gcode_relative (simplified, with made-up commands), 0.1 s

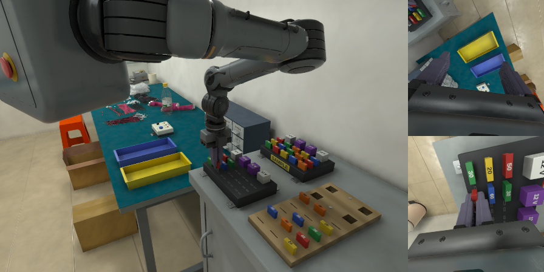R 392 -117 77, 0 0 -100, 91 -42 0, 9. L 320 184 415, 0 0 -100, -42 91 0, 94. Base. Camera -226 -577 550, 69 57 -44, 62 -78 -3

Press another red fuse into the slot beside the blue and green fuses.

T1 G91 G1 X0.0 Y0.1 Z-0.6 A0.0 B0.0 C0.0 S0.1
